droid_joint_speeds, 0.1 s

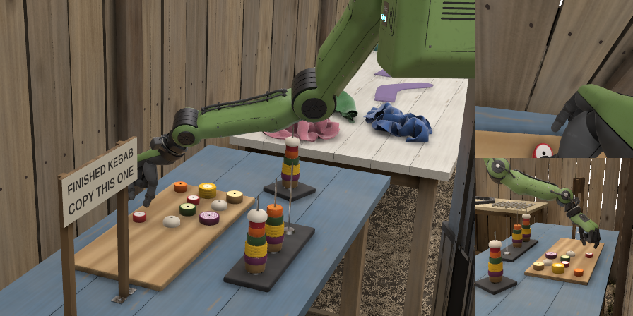R joints 17 22 57 -42 55, 558 -412 72, 16 13 -98, 63 -78 0, 23, tips 15 20 124, 15 73 125, 6 44 74, -10 41 66. Torso joints 925. Base. Camera 485 1280 802, -8 -93 -35, -100 8 3

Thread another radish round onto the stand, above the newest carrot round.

[0.03, -0.01, -0.07, 0.04, -0.02, 0.76, 0.000, 0.000, 0.000, 0.000, 0.000, 0.000, 0.000, 0.000, 0.000, 0.000, 0.000, 0.000, 0.000, 0.000, 0.000, 0.00]
